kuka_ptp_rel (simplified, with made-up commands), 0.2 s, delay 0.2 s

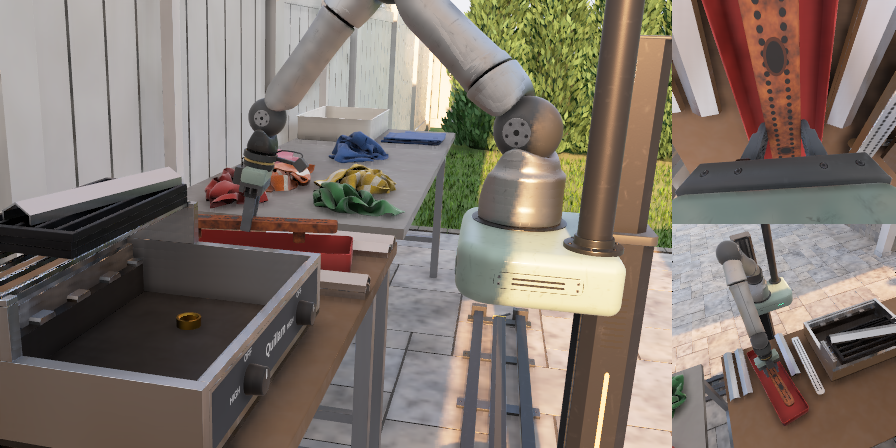R joints 22 42 15 105 -13 26 -10, 580 -91 63, 17 4 -98, -15 99 1, 44. Torso joints 574. Camera 111 1259 441, 20 -95 -26, -98 -21 3

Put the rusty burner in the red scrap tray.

PTP_REL {A1 -0.45, A2 1.76, A3 -0.65, A4 -0.24, A5 -0.34, A6 -1.58, A7 0.19}
GRIP(33.7)
